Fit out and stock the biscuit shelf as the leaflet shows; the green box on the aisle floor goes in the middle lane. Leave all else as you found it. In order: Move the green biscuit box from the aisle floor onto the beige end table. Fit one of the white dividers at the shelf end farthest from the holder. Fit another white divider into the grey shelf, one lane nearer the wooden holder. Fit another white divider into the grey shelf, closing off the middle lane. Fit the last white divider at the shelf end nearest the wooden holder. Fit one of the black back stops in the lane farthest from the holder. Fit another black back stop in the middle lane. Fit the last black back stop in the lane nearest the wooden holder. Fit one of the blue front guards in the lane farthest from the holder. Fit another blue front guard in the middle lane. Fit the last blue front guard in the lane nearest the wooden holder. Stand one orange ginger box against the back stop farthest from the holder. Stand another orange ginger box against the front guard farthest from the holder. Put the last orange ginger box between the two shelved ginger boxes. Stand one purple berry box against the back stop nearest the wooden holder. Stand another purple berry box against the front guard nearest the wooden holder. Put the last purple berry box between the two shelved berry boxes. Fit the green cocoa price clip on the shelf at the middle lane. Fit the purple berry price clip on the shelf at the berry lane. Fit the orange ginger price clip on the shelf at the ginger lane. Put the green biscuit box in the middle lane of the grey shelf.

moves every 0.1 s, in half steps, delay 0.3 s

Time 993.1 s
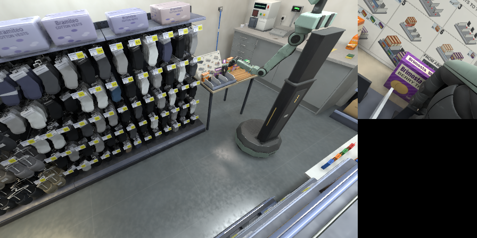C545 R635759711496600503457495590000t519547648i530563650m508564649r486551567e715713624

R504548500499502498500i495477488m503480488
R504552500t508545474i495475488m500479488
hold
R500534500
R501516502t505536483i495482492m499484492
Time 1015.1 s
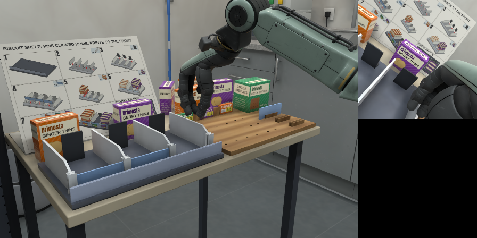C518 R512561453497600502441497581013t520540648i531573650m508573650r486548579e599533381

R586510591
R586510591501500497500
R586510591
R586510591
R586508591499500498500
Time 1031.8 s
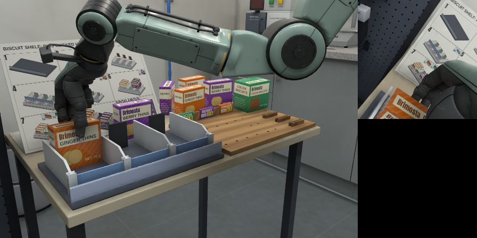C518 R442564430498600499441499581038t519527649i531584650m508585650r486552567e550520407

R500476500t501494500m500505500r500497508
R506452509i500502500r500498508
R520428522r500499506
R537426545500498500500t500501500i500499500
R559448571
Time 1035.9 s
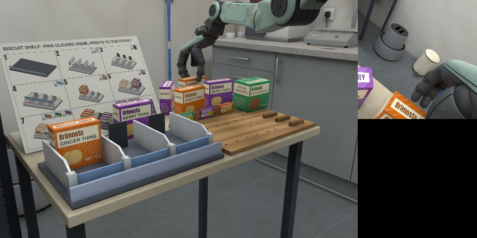C518 R511564572500600500434500575052t520520648i531592650m508592650r486548580e571500475

Rt500505499i500498499m500498499r500501498
Rt501510498i499496499m500497498r500500496
Rt501514497i500493499m500493498
Rt501512498r500500496
Ri500493499m499493499r500500497
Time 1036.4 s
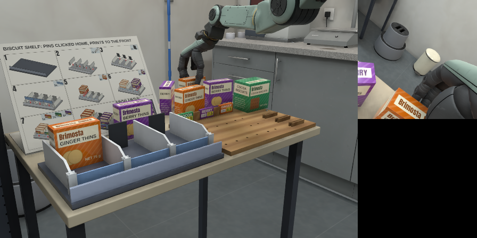C518 R511567572500600500433500575038t520528648i530585649m508585649r486549579e571500475

Ri499493499r500500497
Rt501512498r500501497
R500498500r500501497
hold
Rr500501497
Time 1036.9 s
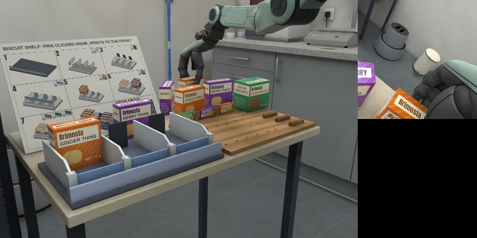C518 R511566572500600500434500575034t520530648i531583650m508583650r486548573e571500475

hold
hold
R500480500m500494498r500501498
R500456500
R498422494
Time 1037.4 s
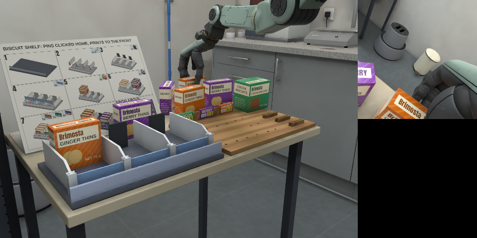C518 R511566572500600500434500575034t520530649i530583650m508583650r486550569e571500475

R497394486
R492378475
R487380462
R478394440
R469416416
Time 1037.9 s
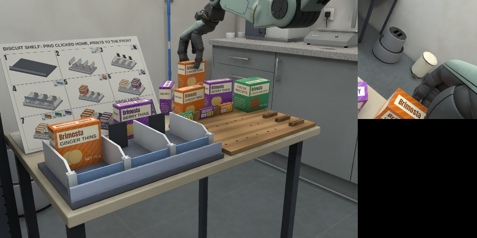C518 R511547570500600500434500575034t520530649i530583650m508583650r486551567e571502474

R463448396497502499500
R458476383
R456498378497502499500
R456508378
R456510378
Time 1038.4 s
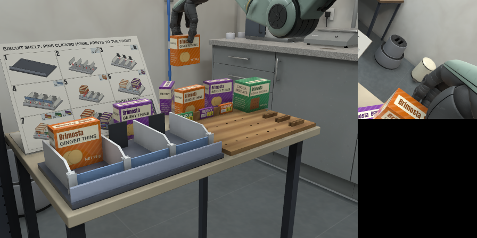C518 R503525549500600501434499576034t520530649i530583650m508583650r486551567e568507466

R456510378497502499500
R457510377
R457510377
R456510378t500512497r500501500
R456510378498502501500
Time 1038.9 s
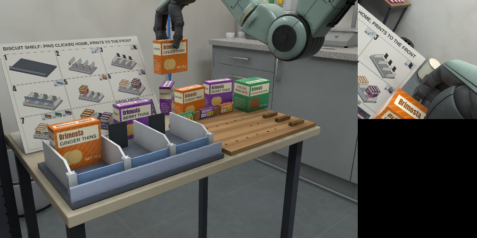C518 R492527516500600500436500577034t520530649i530583650m508583650r486551567e565518447

R458510379
R458510379
R456508380499502498500
R456508380
R456508380
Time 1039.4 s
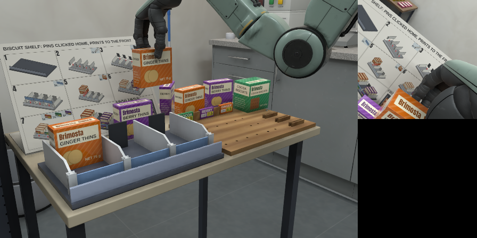C518 R480530482499600500437499578034t519530648i530583650m508583650r486552567e563523430

R458510379498500501500
R459508381498502501500
R459508381
R457510381
R458516383498502501500
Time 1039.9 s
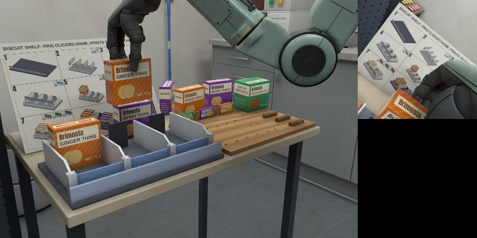C518 R468532449500600500438500579034t519530648i530583650m508583650r486552567e560525415

R461532391
R467546406
R481548441
R492540475
R500524494
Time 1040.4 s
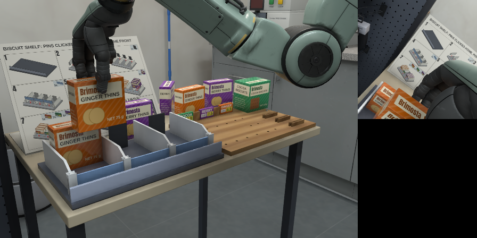C518 R457538417500600500440500580034t519530648i530583650m508583650r486552567e554522403

hold
R501498502500500500500
hold
R500502500
R501514502
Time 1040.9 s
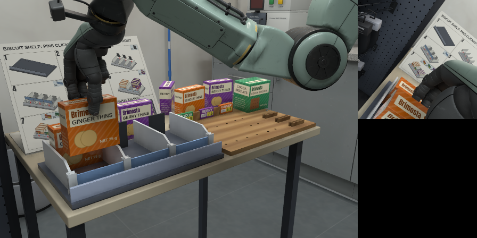C518 R455545411500600500439500580034t519530648i530583650m508583650r486552567e555523400

R499530503500502500500
R499552503
R500568500
R502560499
R502540499501500502500
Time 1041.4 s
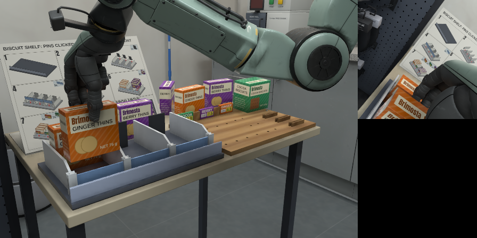C518 R455550412500600500440500580034t519530648i530583650m508583650r486552567e556523400

R500524500
R500518500t500509498i500495499m500496499
Rt500503500i500498500m500499500
R501500502t500499500i500501500m500501500
hold
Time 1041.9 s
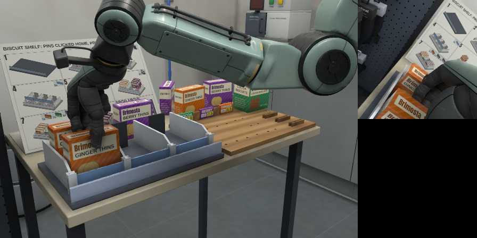C518 R455563412500600500440500580034t519530648i530583650m508583650r486552567e560525400

Ri500501500m500501500
Rt500499500i500501500m500501500
Rt500498500i500503500m500503500
Rt500493500i500507500m500507500r500498503
R500492500t500492500i500507500m500507500r500497507
R500474500t500494500r500497508
R505452507500496500500r500498508
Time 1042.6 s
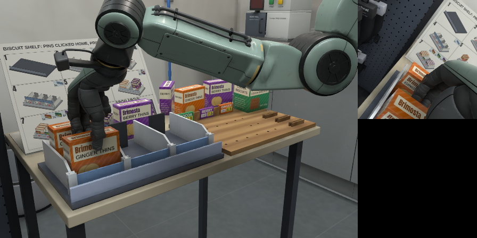C518 R455563412499600500440500580040t519527649i530585650m508586650r486552567e560525400

R512430525500490500500r500500505
R523428553500480500500t500498500i500502500m500502500r500500504
R538448584499466498500t500495500i500505500m500505500
R548476604499458498500t500492500i500509500m500508500
R550494609500456500500t500490500i500511500m500510500
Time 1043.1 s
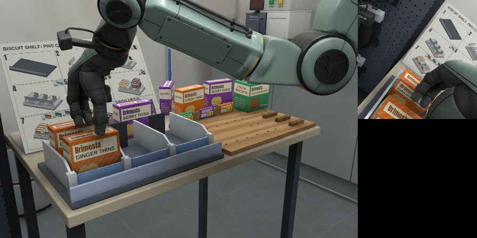C518 R456553414499600500438499578054t519519649i531592650m508593650r486548578e560525401

R549504607500456500500t501489500i500511500m500511500
R548508604502456499500t501488500i500511500m500512500
R547508602502458499500t500488500i500511500m500512500
R547510602500460500500t500488500i500511500m500511500
R545510603500458500500t500489500i500511500m500511500
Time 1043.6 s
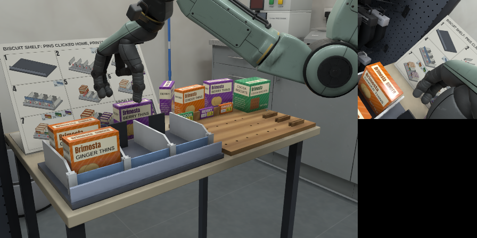C518 R468547441500600499413500549076t519509649i531604650m508604650r486548580e571529413

R547510606500456500500t500490499i500510499m500510500
R551510611502456499500
R552510613502454499500
R551510611500454500500
R552510613500454500500
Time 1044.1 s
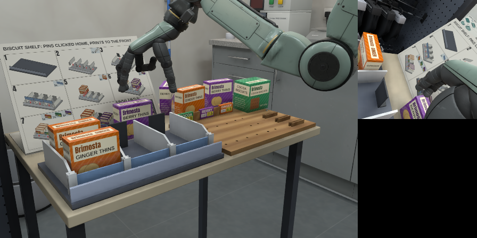C518 R481549469500600500401500510113t519490648i531623650m508622650r486548580e575529426

R549510612502454499500
R545508603502458499500
R541506591501464497500
R537506582501468497500
R532506569502472499500
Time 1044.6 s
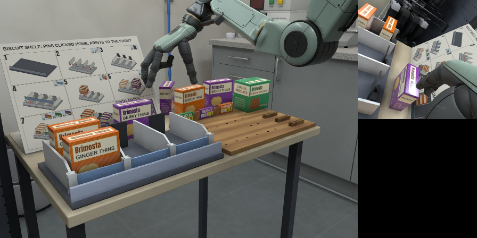C518 R495552500499600500406499467115t519487648i531625649m508625650r486548580e571519449

R529508562502474499500
R526508559502476499500
R521512548502480499500
R515520533502486499500
R509516518
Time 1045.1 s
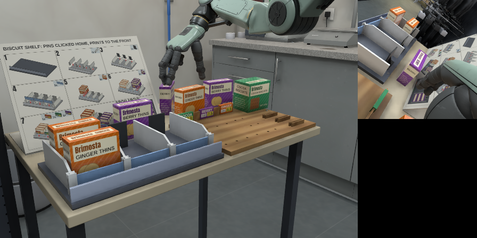C518 R505555522500600500420500440115t519487648i531625649m508625650r486548580e568504470

R502506506500498500500
R500500500
hold
R500502500
R500518500
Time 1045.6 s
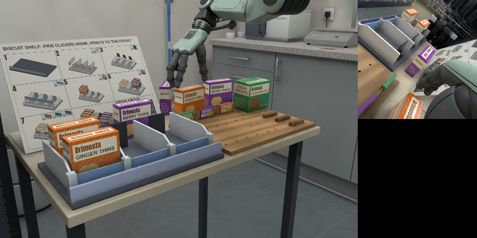C518 R508558530500600500427500431115t519487648i531625649m508625650r486548580e566493479

R499536498502500499500i500499500
R499536498t500504501i500496501m500496500
R499526498t500507501i500493500m500493499
R500514500t500508501i500495500m500490500
Rt500504501i500504499m500495500
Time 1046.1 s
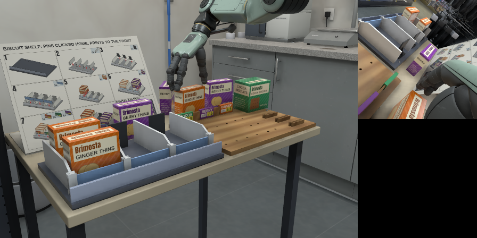C518 R508562530500600500427500431115t519487648i531624650m508625650r486548580e566493479

Rt500499500m500495500
Rt500504501i500499500m500498500
Rt500511501i500492501m500496500r500500497
Rt500517502i500490501m500494500r500500496
Rt501518502i500493500m500494500
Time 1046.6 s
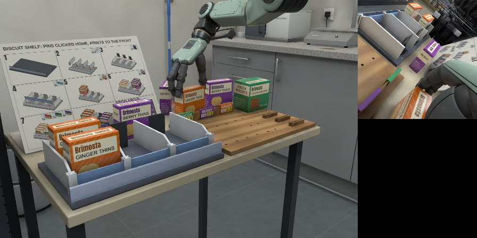C518 R508566530500600501427501431107t519493649i531622650m508617650r486548580e566493479

R501498502r500500497
R500496500i500496499r500500497
R500490500t500513502m500493500r500500497
R500486500t500511502i500497501r500501497
R500478500i500496501m500491500r500501497
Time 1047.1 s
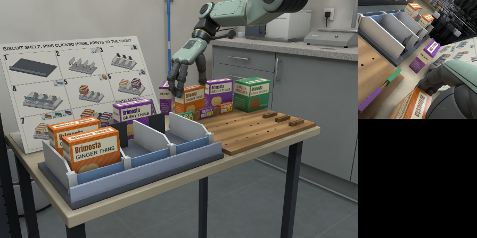C518 R508565530500600500427500431099t519497649i531616651m508615650r486548576e566492479

R499470498
R495446493r500501497
R491420484
R482414466500502500500
R472420446t499511501m500492500r500501498
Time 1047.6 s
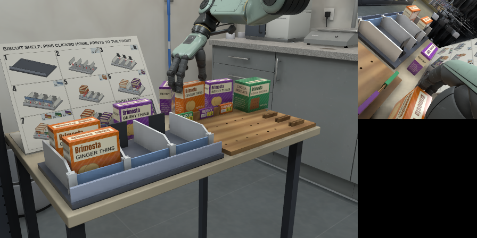C518 R508561530500600501427501431098t520498650i531616651m508615650r486549571e566494478

R461436429497502499500
R451454416
R447472405497502499500
R445484399498504501500
R445494399
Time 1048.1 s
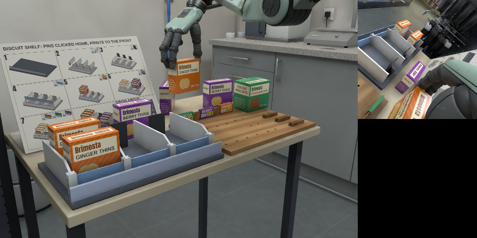C518 R502540519500600501426501432098t519498650i531616651m508615650r486551568e565501471

R445496399498502501500
R445496401498502501500
R445496399498504501500
R445494399
R445494401500502500500
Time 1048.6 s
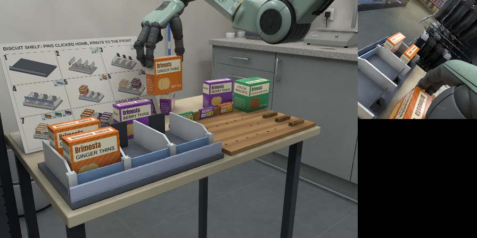C518 R487535492500600501425501434098t519498650i531616651m508615650r486551567e560510456

R445496401500504500500
R445494401
R445494401499502503500
R445494399499502503500
R447496399498504501500
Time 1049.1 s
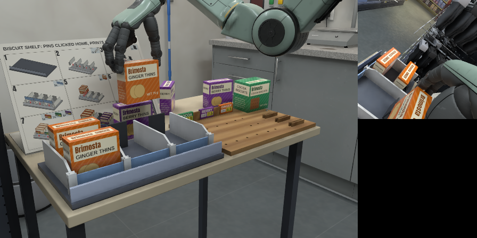C518 R472534464501600501422501437098t519498650i531616651m508615650r486551567e554515441

R445494401
R448496407500502500500
R453500413499502503500
R464506432499502503500
R480512461
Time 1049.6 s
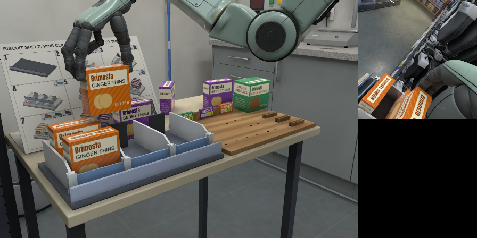C518 R457533436501600501421501439098t519498650i531616651m508615650r486551567e548515429

R491510484
R497506497
R500500500
hold
hold
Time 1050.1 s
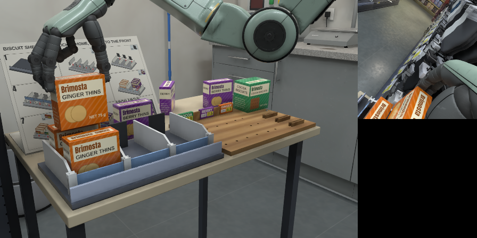C518 R448535421501600501420501440098t519498650i531616651m509615650r486551567e544514422

hold
R501510502501502504500
R501528504503502507500
R503554503
R503578501
R500588500
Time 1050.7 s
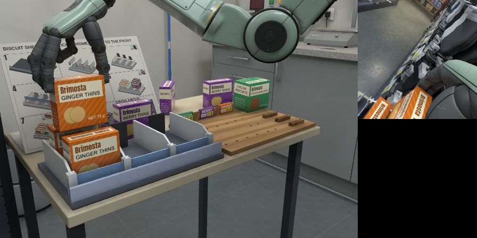C518 R448536421499600501420500440098t519498650i531616651m509615650r486551567e545515422

R500584500
R502562499
R502540499
R500522500
R500516500t500508501i500498501m499494501
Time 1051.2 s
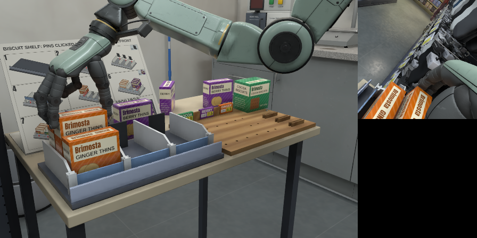C518 R448556421497600502420499441098t519498650i531616651m509615650r486551567e552519420

Rt500503500i500499500m500498500
Rt500499500i500499500m500501500
Ri500500499
Rt500499500i500501500
Rt500500501m500501500
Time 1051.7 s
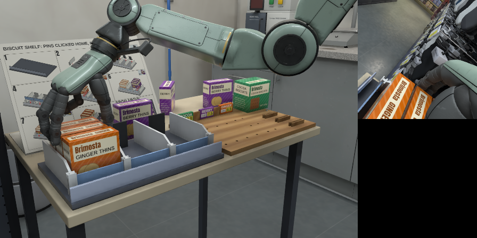C518 R448563421497600502420499441100t519498649i531617651m508616650r486551567e553520420

Rt500498500i500500501m500503500
Rt500494499i500505500m500509500r500499504
R502498499t501493498i500507499r500498507
R502484499t501493498i500507498m500505500r500498509
R501464502t500501500i500499500m500498500r500499509
R511446523500504500500t500507501i500493501m500494500r500499506
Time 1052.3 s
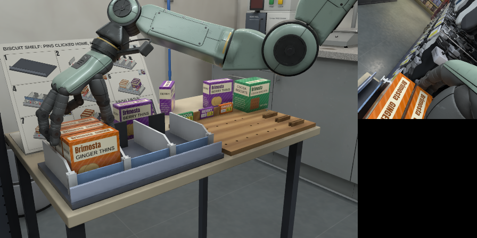C518 R448563421497600502420499441108t519493649i531620650m508621650r486551568e553520420

R527436552500508500500t500511501i500492500m500491500
R543450582498512501500t500512500i500493499m500489500
R556474603497514499500t500511500m500489500
R562494613499516498500t500511500i500495499m500489500
R562500617499518498500t500511500i500493499m500489500
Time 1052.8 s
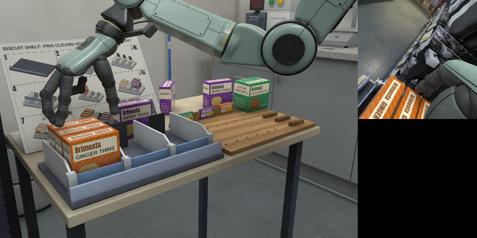C518 R451552426497600502418498443104t520495649i531616652m508620650r486548579e554520422

R564504617499518498500t500511500i500491500m500489500
R563504615499518498500t500511500i500490500m500489500
R563504615501516497500t500508500i500489500m500489500
R562504617501516497500t500502500i500490500m500495500
R561504616501518497500t500501500i500496500m500496500
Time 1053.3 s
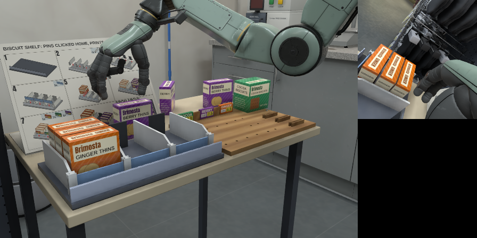C518 R467549457497600501410497457073t520512649i531605650m508603650r486548580e563523431

R561502616501518497500t500498500m500499500
R561502616499518498500t500504500i500499500m500497500r500500499
R559502616499518498500t500501500m500499500r500501500
R554504619501518497500t500503500m500499500
R544504620502520499500t499500500m500501500r500500501
